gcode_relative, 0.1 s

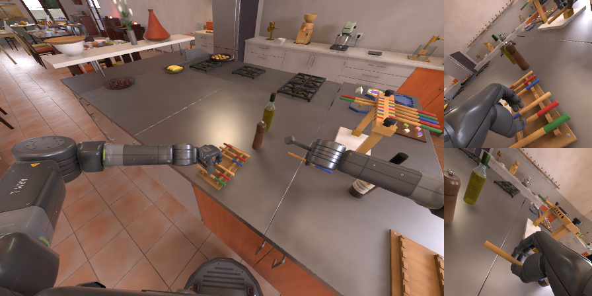R 482 -324 141, 16 -10 -98, 81 -56 19, 7, tips 14 35 124, 24 57 125, 6 58 125, -10 42 56, -22 41 51. L 496 62 75, 15 -10 -98, -81 56 -18, 19, tips 15 -29 124, 24 -64 125, 6 -64 125, -10 -40 66, -21 -39 59. Base. Head 4 45. Camera 73 2 606, 70 5 -71, 6 -100 0

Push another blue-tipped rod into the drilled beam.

T1 G91 G1 X0.0 Y0.0 Z0.0 A0.0 B0.0 C0.0 S0.0
T2 G91 G1 X-0.1 Y0.2 Z-0.3
